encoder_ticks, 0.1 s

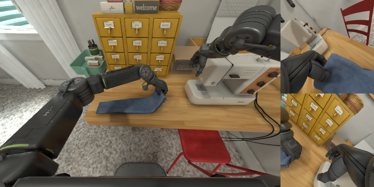R joints 132 63 -112 119 -96 74 -123, 491 -244 1022, -1 0 -100, 100 0 -1, 53, tips 13 6 105, 18 72 106, 3 72 105, -11 72 103, -24 74 92. L joints 79 11 -85 76 100 -52 -33, 511 -126 827, 0 -10 -99, 0 99 -10, 7, tips 13 -33 103, 18 -53 105, 3 -53 105, -11 -49 102, -23 -50 92. Torso joints 599. Base. Camera 132 -1 1267, 66 0 -75, 0 -100 0
3552,2765,774,3402,952,2889,644,53,13,6,105,18,72,106,3,72,105,-11,72,103,-24,74,92,2942,2173,1082,2915,3186,1455,1673,7,13,-33,103,18,-53,105,3,-53,105,-11,-49,102,-23,-50,92,599,0,0,2048

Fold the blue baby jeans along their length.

3552,2766,774,3403,950,2889,645,53,13,6,105,18,72,106,3,72,105,-11,72,103,-23,74,92,2948,2197,1091,2939,3201,1457,1670,0,15,-45,98,18,-43,102,3,-49,104,-11,-48,102,-23,-51,92,600,0,0,2048
